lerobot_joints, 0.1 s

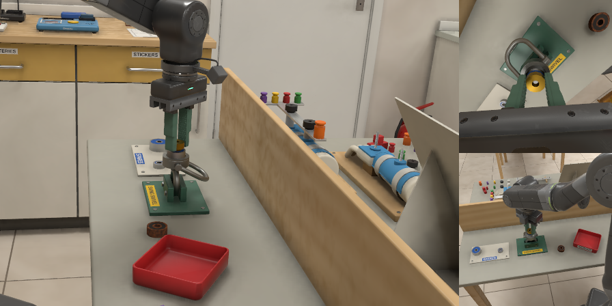R joints 15 28 85 0 67 -93, 502 -183 116, 0 0 -100, -98 21 0, 27. Torso joints 324. Camera -522 -662 493, 89 32 -33, 36 -93 7
{"j1.pos": 14.7, "j2.pos": 28.3, "j3.pos": 84.6, "j4.pos": 0.1, "j5.pos": 66.9, "j6.pos": -92.8, "grip.pos": 24, "t1.pos": 324.0}

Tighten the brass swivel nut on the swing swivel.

{"j1.pos": 14.6, "j2.pos": 28.4, "j3.pos": 84.5, "j4.pos": 0.0, "j5.pos": 66.9, "j6.pos": -65.3, "grip.pos": 0, "t1.pos": 324.0}
